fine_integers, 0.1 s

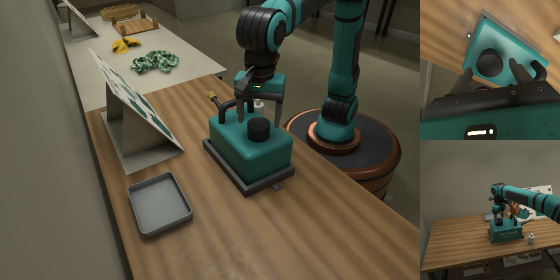R 783 104 171, 0 0 -100, 47 -88 0, 81. Camera 1247 487 583, -49 -62 -62, -74 67 -9
78270,10374,17073,30456,7598,-21,8088

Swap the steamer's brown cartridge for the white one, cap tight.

78241,10382,15283,30450,7593,-17,8088
